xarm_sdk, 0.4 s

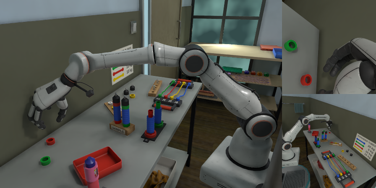R 717 517 110, 38 -5 -92, 20 98 3, 46, tips 21 33 176, 33 100 178, 9 100 178, -14 57 93, -30 56 85. Base. Camera -74 828 567, 61 -68 -41, -75 -66 -1
arm.set_servo_cartesian([716.6, 516.8, 109.7, 178.2, 22.3, 167.5])
arm.set_gripper_position(284)
arm.move_thumb(21.3, 33.2, 176.4)
arm.move_index(33.4, 100.1, 178.1)
arm.move_middle(8.8, 100.1, 178.0)
arm.move_ring(-14.1, 56.7, 93.5)
arm.move_little(-30.0, 55.9, 84.6)
base.move(0.0, 0.0, 0.0)

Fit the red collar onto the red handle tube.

arm.set_servo_cartesian([721.4, 523.3, 60.3, 179.9, 21.4, 168.9])
arm.move_thumb(21.4, 33.1, 176.4)
arm.move_index(34.0, 99.6, 178.1)
arm.move_ring(-14.2, 56.3, 93.5)
arm.move_little(-29.5, 55.9, 84.5)
base.move(-0.1, 0.0, 0.0)
